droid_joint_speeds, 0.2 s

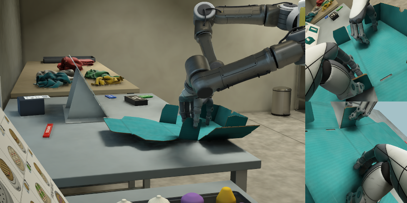R joints 88 41 -128 110 5 -37 121, 584 -55 799, -2 5 -100, 89 45 1, 54, tips 14 22 134, 25 94 135, 6 90 135, -11 95 131. L joints 69 39 -84 50 -47 63 97, 696 124 847, -7 0 -100, 2 100 -1, 10, tips 16 -37 134, 25 -66 135, 6 -60 136, -11 -56 132. Torso joints 721. Base. Camera 1225 1448 1182, -27 -95 -18, -96 27 0

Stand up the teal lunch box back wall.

[0.00, 0.00, 0.00, 0.01, -0.01, -0.01, 0.00, 0.40, -0.014, -0.062, 0.004, 0.000, 0.000, 0.000, -0.001, 0.009, -0.002, 0.000, 0.000, 0.000, 0.00, 0.01, 0.00, 0.02, 0.00, -0.01, 0.01, 0.92, 0.000, 0.000, 0.000, 0.000, 0.000, 0.000, 0.000, 0.012, 0.000, 0.000, 0.000, 0.000, 0.002, 0.000, 0.000, 0.00]
